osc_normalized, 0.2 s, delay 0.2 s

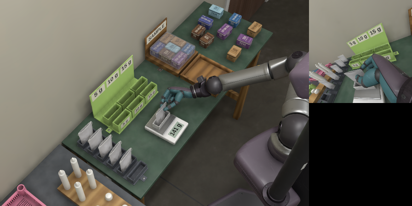R 521 236 111, -30 89 -35, 95 32 -2, 0, tips 16 35 124, 16 55 124, 6 44 64, -10 42 57, -22 41 53. Base. Camera -320 757 1497, 51 -29 -81, -49 -87 0

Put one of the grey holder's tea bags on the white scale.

[0.000, 0.000, 0.000, 0.000, 0.000, 0.000, 0.77, -0.005, -0.046, 0.001, -0.006, 0.052, 0.001, 0.000, -0.001, 0.009, 0.001, -0.001, 0.015, -0.005, 0.004, 0.010, 0.000, 0.000, 0.000]
